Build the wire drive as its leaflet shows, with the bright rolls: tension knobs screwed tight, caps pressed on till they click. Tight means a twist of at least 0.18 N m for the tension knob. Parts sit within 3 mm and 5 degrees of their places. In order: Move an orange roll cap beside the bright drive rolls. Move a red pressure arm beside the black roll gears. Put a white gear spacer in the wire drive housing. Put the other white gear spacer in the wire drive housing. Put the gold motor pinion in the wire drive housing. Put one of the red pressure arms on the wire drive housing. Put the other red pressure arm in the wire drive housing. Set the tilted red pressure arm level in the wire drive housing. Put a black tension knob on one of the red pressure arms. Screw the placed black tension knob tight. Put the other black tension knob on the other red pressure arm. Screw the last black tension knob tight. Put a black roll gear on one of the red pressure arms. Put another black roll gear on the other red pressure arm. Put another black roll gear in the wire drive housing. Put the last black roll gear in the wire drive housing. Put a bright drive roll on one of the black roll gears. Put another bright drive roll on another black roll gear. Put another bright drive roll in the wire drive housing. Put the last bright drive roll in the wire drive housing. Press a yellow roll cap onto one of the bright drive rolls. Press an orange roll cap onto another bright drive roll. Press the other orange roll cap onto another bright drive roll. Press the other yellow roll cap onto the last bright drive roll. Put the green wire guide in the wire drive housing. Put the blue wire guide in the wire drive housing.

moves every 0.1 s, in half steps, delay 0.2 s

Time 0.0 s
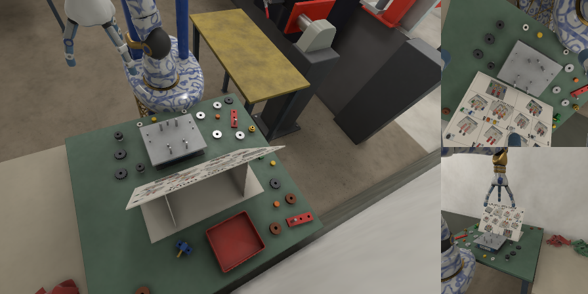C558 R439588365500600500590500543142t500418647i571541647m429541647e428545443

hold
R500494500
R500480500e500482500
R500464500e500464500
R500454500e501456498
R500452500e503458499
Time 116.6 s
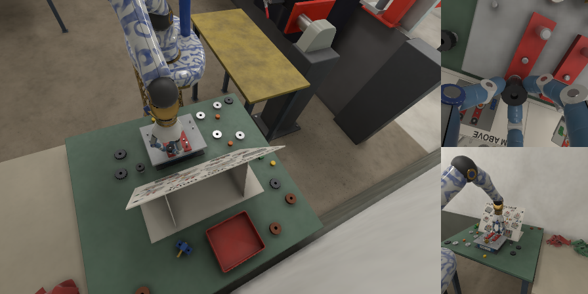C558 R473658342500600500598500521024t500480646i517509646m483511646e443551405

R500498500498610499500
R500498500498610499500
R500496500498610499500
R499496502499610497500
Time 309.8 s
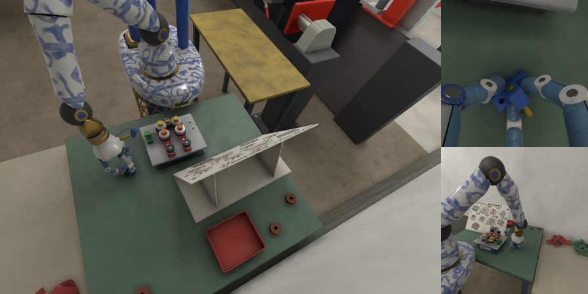C558 R436676328535591479495480402022t500479647i515508645m483510647e414552390

Ri509506502
Ri510507502
Rt500497500i505504501m498502499
Ri501501500
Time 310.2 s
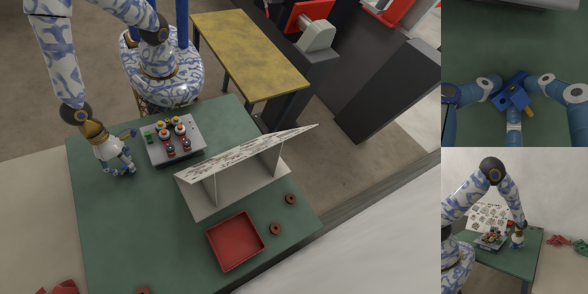C558 R436677328535591479495480402034t500475646i522512646m478512647e414552390

Rt500497501i498499500
hold
Rt500497501
hold
R500498500
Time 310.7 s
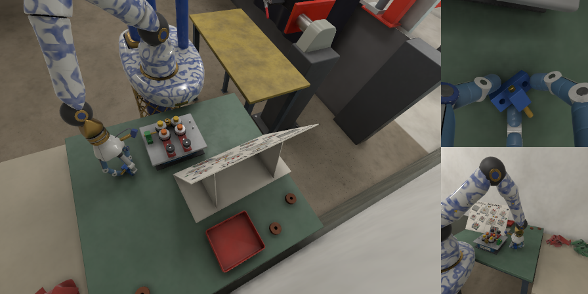C558 R436677328535591479495480402037t500474646i523514646m476514646e414552390

R500488500t500497501
R500474500t500501500i499499500m501499500
R500454500t500503499i497498499m503499499
R500440500500498500500t500508497i492495497m508495497
R502450501500490504500t500501500i499500500m500500501
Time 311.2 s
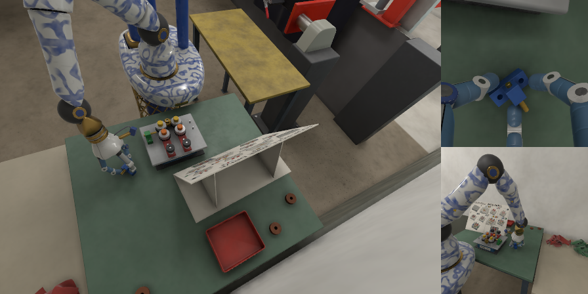C558 R435671328535591479495480402036t500473646i522513646m477513646e417549392

R503468499498480511500t500503499i496498499m504498499
R502484497497464521500t500498502i503502502m497502502
R502492497496448528500m498501501
R504494498498438531500t500498501
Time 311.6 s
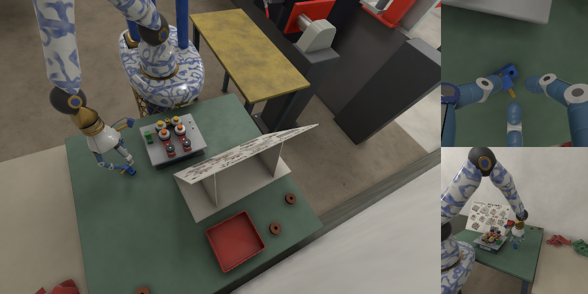C558 R436663328530594482512478403029t500477646i518511645m481511645e423544395

R504494498500432532500
R506494497502432532500
R505494496503436530500i501500500
R504494498506444525500
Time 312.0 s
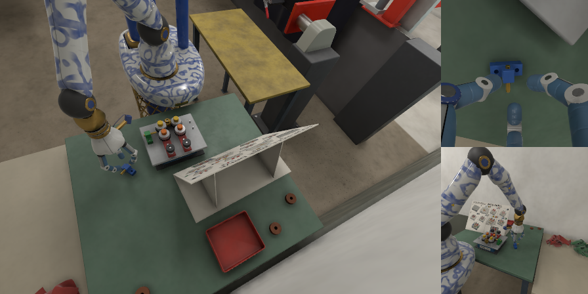C558 R436662328516598491555484418033t500475647i521512647m479512646e428543393

R504496498508454518500
R503498499506470513500
R503498499503482506500
R502498501502492504500
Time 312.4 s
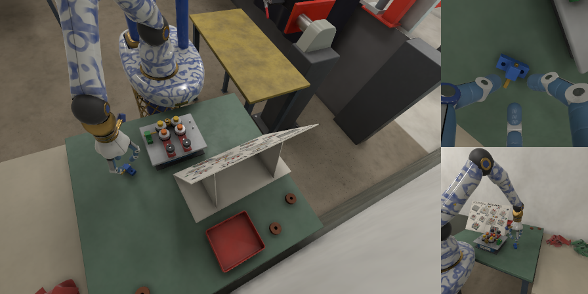C558 R437662328502600499584497445034t500475647i522512647m478512646e433544391

hold
R500500500500500500500
hold
hold
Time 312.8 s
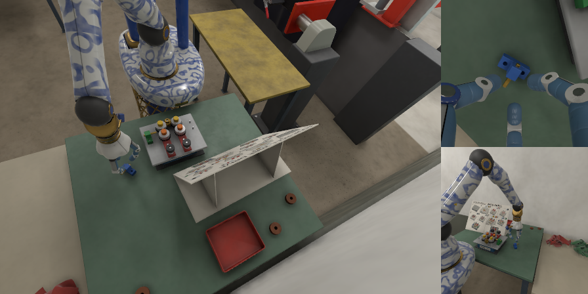C558 R437661328500600500587500450034t500475647i522512647m478512646e434544390

R502512501
R502524501
R502536501
R502540501
R502536501
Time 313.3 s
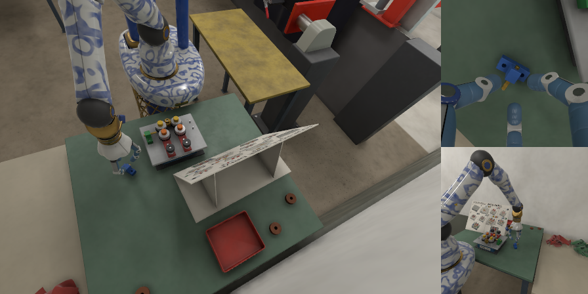C558 R437665328500600500587500450034t500475647i522512647m478512646e434546387

R502530501t500503500i497499500m502499500
R500520500t500505500i495498500m504498500
R500512500t500505500i495497500
R500506500t500505500i495497500m504498500
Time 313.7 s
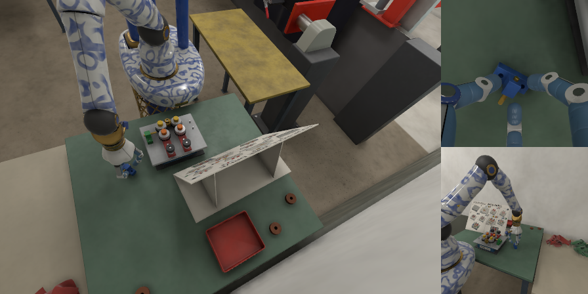C558 R437672328500600500587500450033t500475647i521512647m479512647e434549384

Rt500505500i496497500m504497500
Rt500501499i498499499m502499499
Rt500505498i494496497m506496497
Rt500508496i490494494m510494494
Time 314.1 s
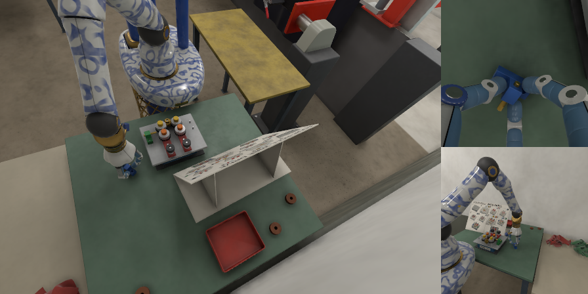C558 R437674328500600500587500450021t500482647i516509647m483510647e434549383

Rt500510496i488493494m512493494
R500496500
R500488500
R501474503
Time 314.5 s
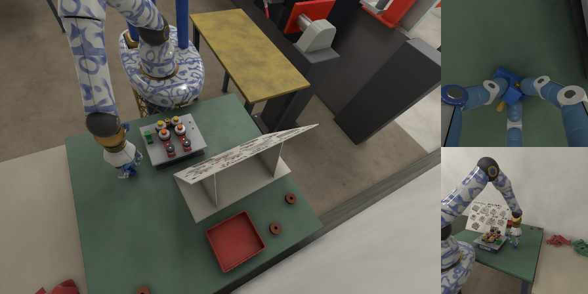C558 R437674328500600500587500450017t500483646i514508646m485509645e434549383

R506450506500502500500t500506498i494496497m507496497
R515428514500508500500
R531418527500516500500t500506497i493495496
R545418542500520500500t500508497i492494496m509495496
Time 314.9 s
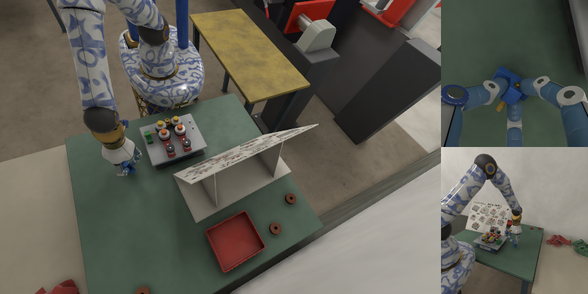C558 R438668329500600500586500450017t500483646i513508646m485509646e434546387

R558426552500522500500t500509496i491494495m510494495
R567438560501524498500i490493495m511493495
R574450564501524498500
R576458568503524499500
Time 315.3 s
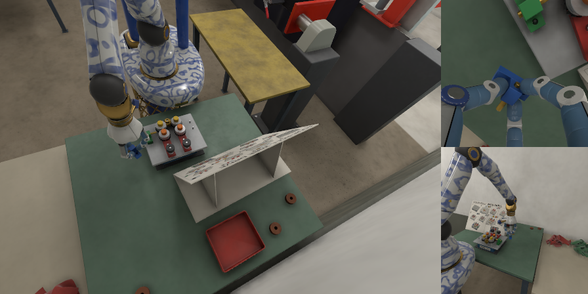C558 R447651337499600499579500438017t500483646i514508646m485509646e441536401

R580468570503524499500
R582478571501526498500
R582490571501524498500
R582502571501524498500
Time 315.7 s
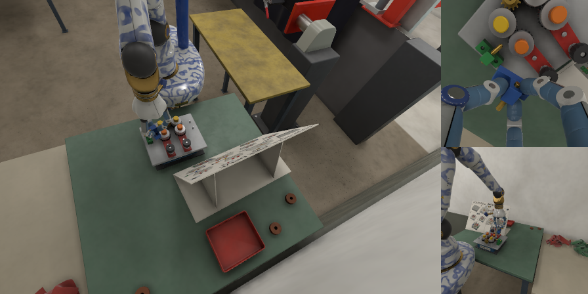C558 R463641351499600500566500425017t500483646i513508646m485509646e449530417

R577520566501524498500
R569538561501522498500
R553552545501516498500
R533558526501510498500
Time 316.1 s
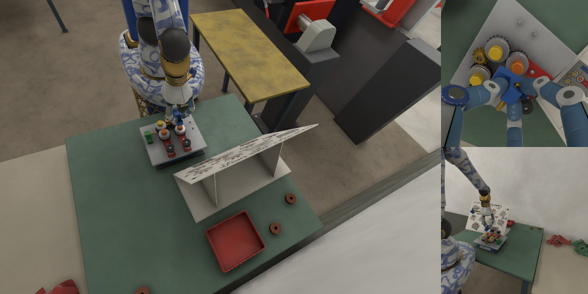C558 R482642367499600499550500413017t500483646i513508646m485509646e454528425

R515548514502506497500
R506530506
R502514504
Rt500508496i492494495m509494495
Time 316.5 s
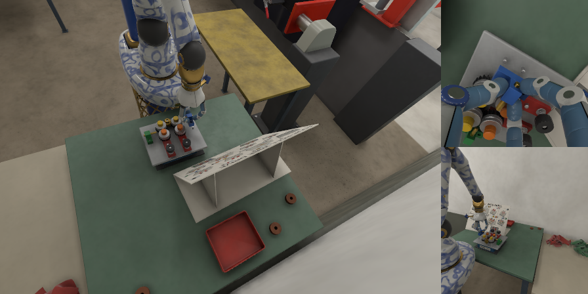C558 R488652372499600500543501410017t500483646i513508646m485509646e455530419

Rt500506497i494495497m507495497
hold
hold
R503500502500498500500i494495497
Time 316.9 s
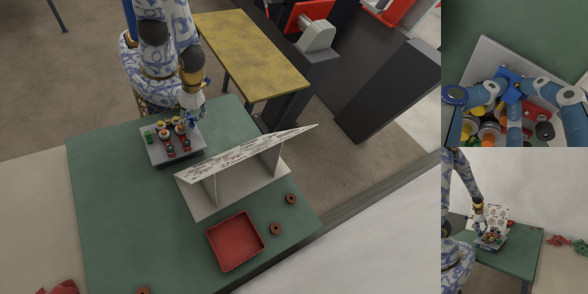C558 R488654373500600500543500410017t500483646i513508646m485508646e456530417

R506502506500496500500
R506506506500494500500
R504508505500494500500
R501512503
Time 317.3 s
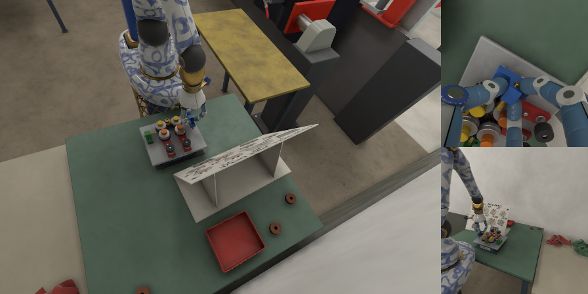C558 R489655374500600500545500411018t500483646i514508646m485508646e456530417

R499514502
R500516500
R500518500t500505498i496496498m505496497
R500514500t500502499i498499499m502499499
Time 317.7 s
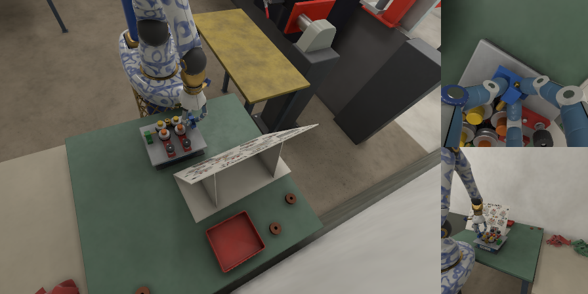C558 R490657374500600500547500412017t500483646i514508646m485509646e457531414

R500508500t500499500i501500500m499500500
Rt500499500i501501500m499501500
Rt500498500i502501500m498501500
Rt500497500i502501500m498501500
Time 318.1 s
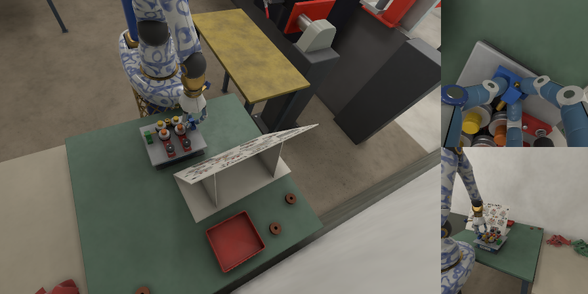C558 R490660374500600500547500412020t500482646i515508647m484509647e457532412

Rt500498500
R500498500i502501500
R500488500i502501500
R501478498t500498500i503502500m498501500
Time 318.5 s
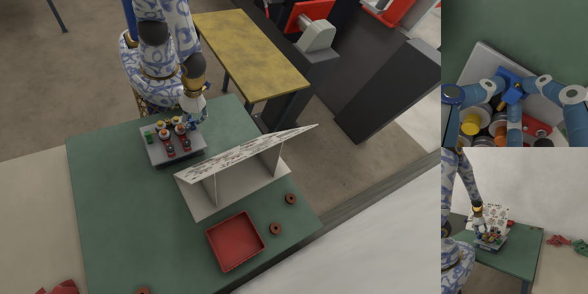C558 R490660374500600500547500412024t500479646i517509647m482510647e457532412

R506470494502500504500t500492500i508505500m493504500
R513468486508502507500t500487500i512507500m489507500
R530460469511508509500t500483500i515509500m485509500e503510471
R547454455514514508500t500482500i516509500m484509500
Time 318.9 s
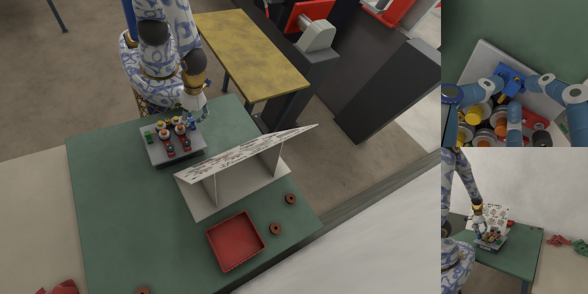C558 R490656374499600501547501412031t500476646i520511647m480512647e457531415

R559450451508522502500t500482500i516509500m484509500
R566450455499528495500t500483500i516509500m484509500
R564452461491528488500t500483500i516510500m484510500
R561458466488526481500t500483500i516510500m484510500
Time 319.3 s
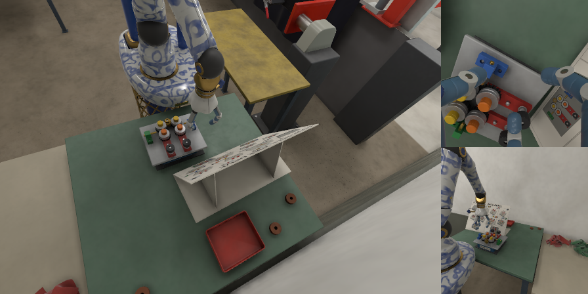C558 R499647366495599509538511408073t500455647i538522647m462522647e458533408

R558462471487526479500t500485500i515509499m485509499
R558466476488524477500t500488500
R557468478487522474500
R555472481487522474500
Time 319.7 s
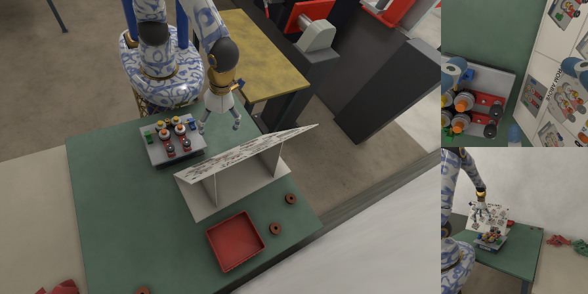C558 R514636357509600501516499401122t500431647i559535647m441535647e460533410

R555474486487520474500
R554474487488520472500t500501500m499500500
R553474489490520473500t500501500
R553476492490520473500
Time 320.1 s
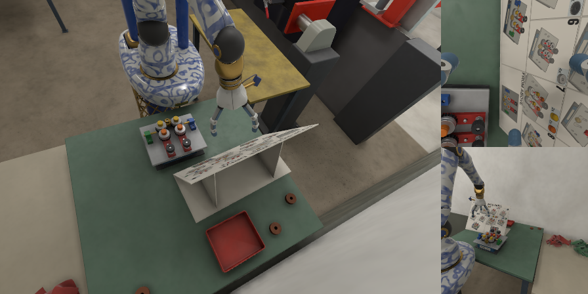C558 R527630353526596489499489401129t500426647i562536646m438536646e460532413

R556478495491522472500
R557476498491522472500
R557476501492522474500
R558478504494522475500
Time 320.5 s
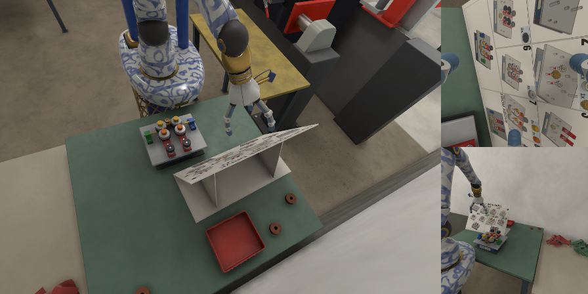C558 R539625351541588477480485403129t500427647i562536646m437536646e460531416

R558478508494524475500
R557478513494524478500
R559478518495526481500
R559480523497526482500
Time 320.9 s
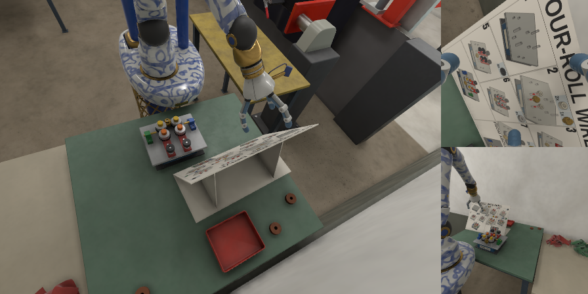C558 R550620351550580467463485408129t500427647i563536646m437536646e463531418

R558484527496526484500
R555488529496528486500
R553492533496528486500
R549498535495526485500e555512560
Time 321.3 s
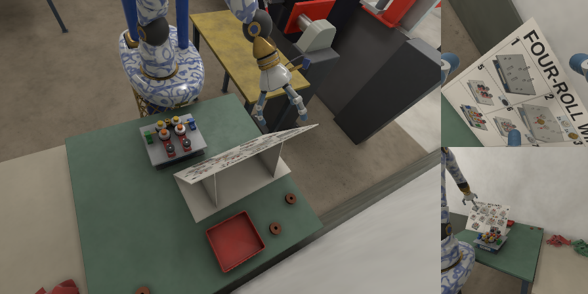C558 R563617355551573455444488418129t500427647i563536646m437536646e471531424

R546506536494526487500e563520574
R546510536492526486500e571530588
R543520534491526483500e580546609
R540530535491524483500e587570629
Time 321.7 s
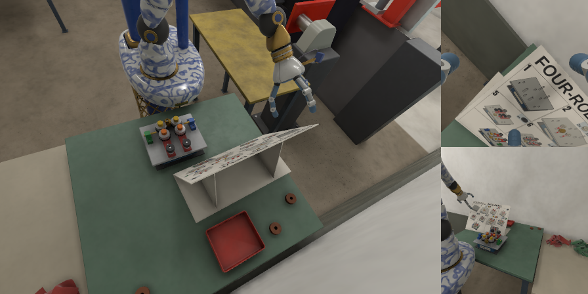C558 R574616362548566443428492431129t500427647i563536646m437536646e482534436

R539536532489520482500e587594636
R539542528488518481500e580608625
R533552519487514486500
R525560512489510491500
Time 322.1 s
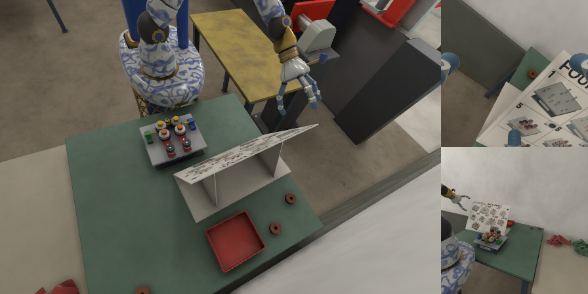C558 R584622370545555430416498445129t500427647i563536646m437536646e503553466

R515550506493506496500
R508532502
R501514498
hold
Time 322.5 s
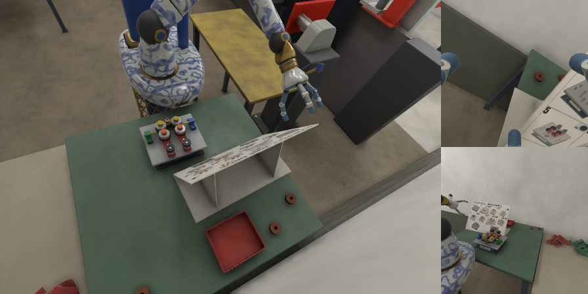C558 R589633373543548424413500451129t500427647i563536646m437536646e512568476

hold
R505506491
R512514479
R518520469
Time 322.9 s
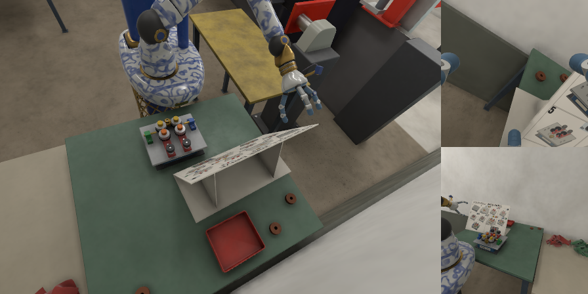C558 R589634372543548424413500451129t500427647i563536646m437536646e512569476

R518520464500500500500
R513516466
R504514472
R493508480
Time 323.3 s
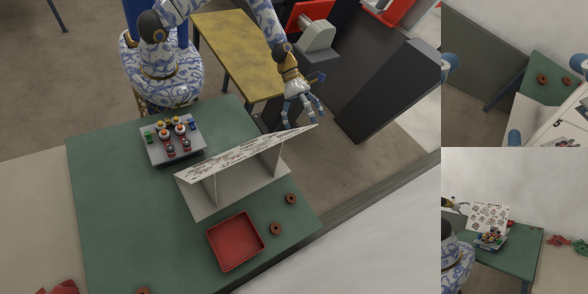C558 R592638366543548423413500451129t500427647i563536646m437536646e517572471

R486504485
R484500488
R484500491
R490500494
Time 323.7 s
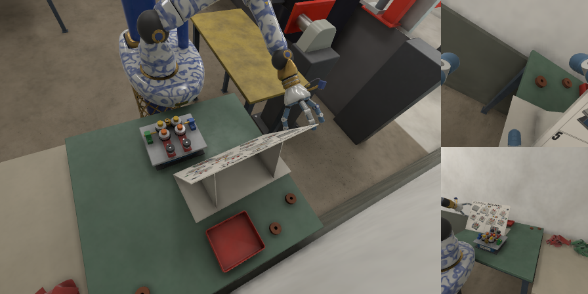C558 R591640361543548423413500451129t500427647i563536646m437536646e519574468

R491500495
R488500493
R483500490
R476500486e495488493
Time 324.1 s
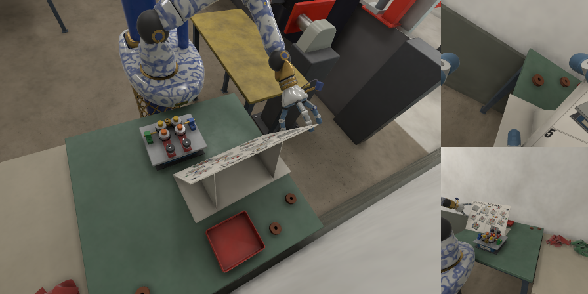C558 R589640360543548424413500451129t500427647i563536646m437536646e519573468

R469500482
R464500479m500501501
R459500479
R452500475
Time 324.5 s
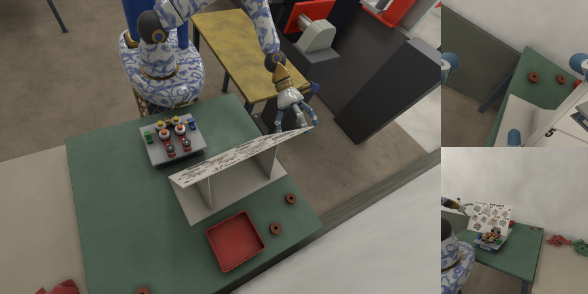C558 R584640357543548423413500451129t500427647i563536646m437536646e518571467

R448500470m500501500
R448500470
R452500475m500501499
R456502477
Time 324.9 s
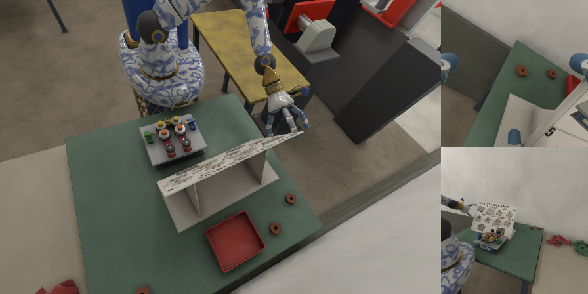C558 R574640352543548423413500451129t500427647i563536646m437536647e517567463

R462500478
R467500481
R472500484
R478500487
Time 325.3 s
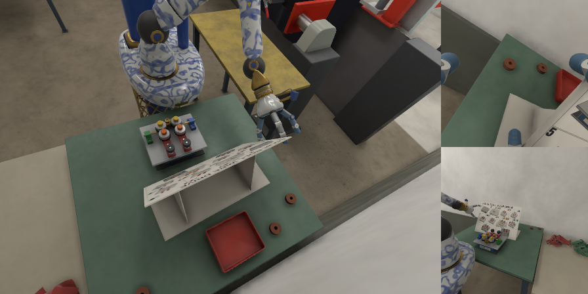C558 R564640346543548423413500451129t500427647i563536646m437537647e516563458

R484500491
R488500493
R493500496
R497500498m499500500
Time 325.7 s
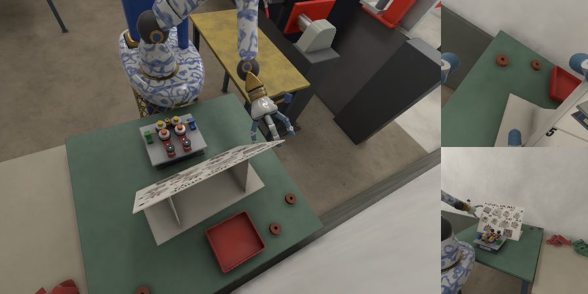C558 R560640343543548423413500451129t500427647i563536646m437537647e515562456

hold
hold
hold
R506498506i501501501
R510496515
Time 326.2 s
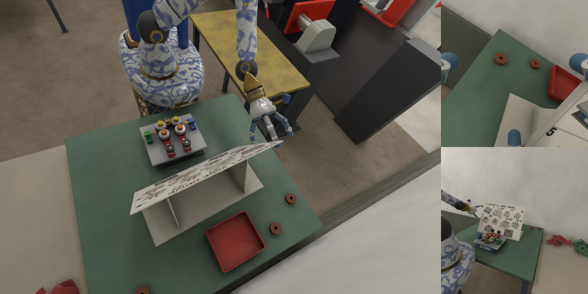C558 R559640343543548423413500451130t500427647i563536646m436537647e515561455

R510490527
R502484536m501500500e484494539
R491476548i499499500e472486548
R481472552502500501500e461478547
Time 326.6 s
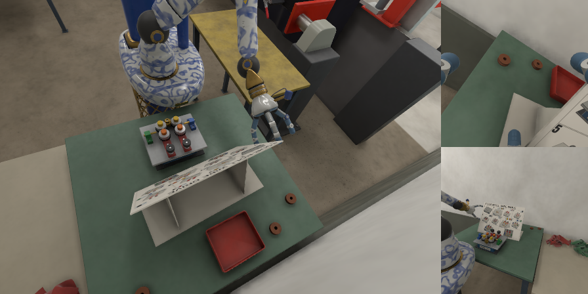C558 R561639347543548423413500451131t500427647i564537647m436537647e514561458

R485476538505500503500
R491482523509500505500
R492478525516500509500
R490468538522500513500
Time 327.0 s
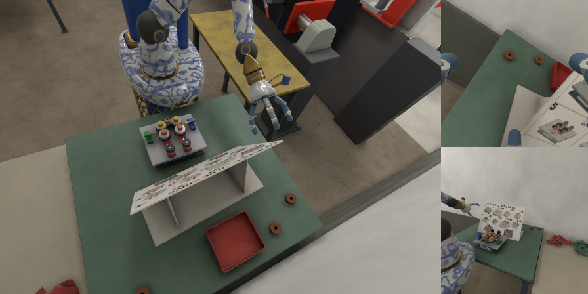C558 R558633356543550425413500451129t500427647i563536647m437537647e507556467

R486460548529500517500
R487458550533500519500
R488462544529500517500
R490466538524500514500
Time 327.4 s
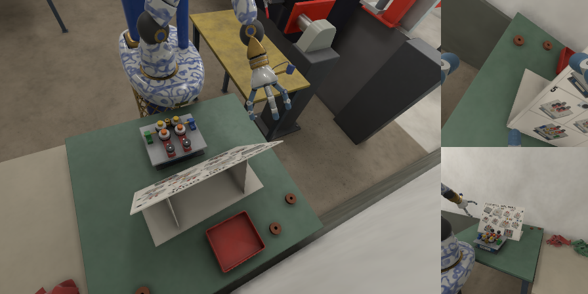C558 R556627366537567435413500451129t500427647i563536647m437537647e491542460

R494476526517500510500
R495486516512500507500
R499492506
hold
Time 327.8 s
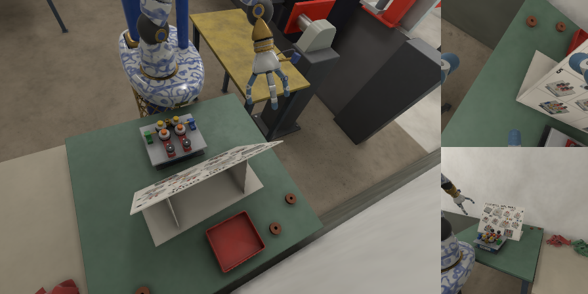C558 R553621373530579446413500451129t500427647i563536647m437537647e477533451

R500500500
hold
hold
hold
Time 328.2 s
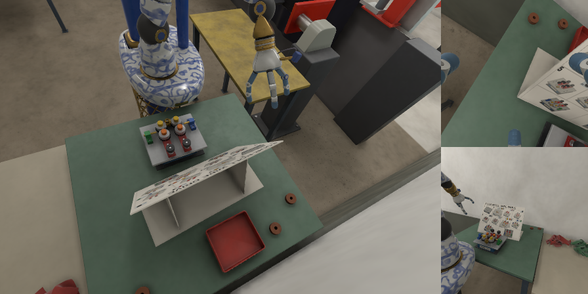C558 R553620374530580448413500451129t500427647i563536647m437537647e476532450

hold
hold
hold
hold
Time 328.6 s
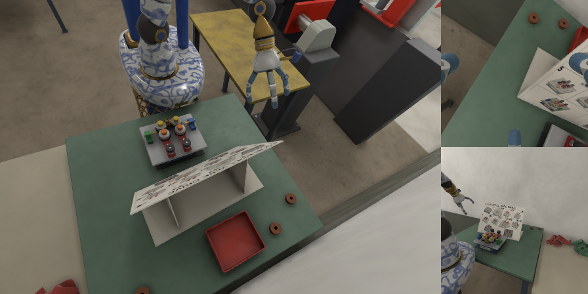C558 R553620374530580448413500451129t500427647i563536647m437537647e476532450

hold
hold
hold
hold
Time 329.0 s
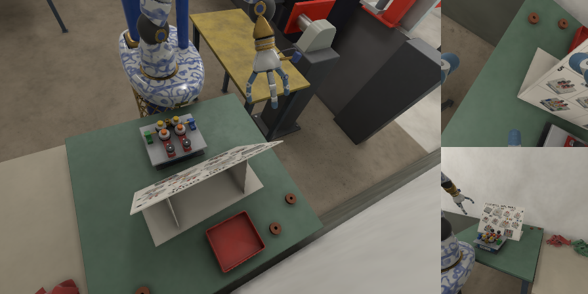C558 R553620374530580448413500451129t500427647i563536647m437537647e476532450

done
